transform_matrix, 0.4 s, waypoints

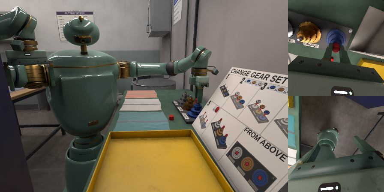R 331 -245 220, 0 0 -100, 0 -100 0, 110. L 569 403 101, 0 1 -100, 84 -55 0, 23. Base. Camera 1017 -241 322, -79 56 -26, 58 81 -1
right matrix: 1.000 0.000 -0.001 0.331 0.000 -1.000 0.000 -0.245 -0.001 0.000 -1.000 0.220; gripper: 0.110
left matrix: 0.548 0.837 0.005 0.569 0.837 -0.548 0.007 0.403 0.009 0.000 -1.000 0.101; gripper: 0.023
base: 0.000 0.000 0.000

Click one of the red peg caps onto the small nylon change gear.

left matrix: 0.549 0.836 -0.003 0.569 0.836 -0.549 0.008 0.403 0.005 -0.007 -1.000 0.101; gripper: 0.022
base: 0.000 0.000 -0.001
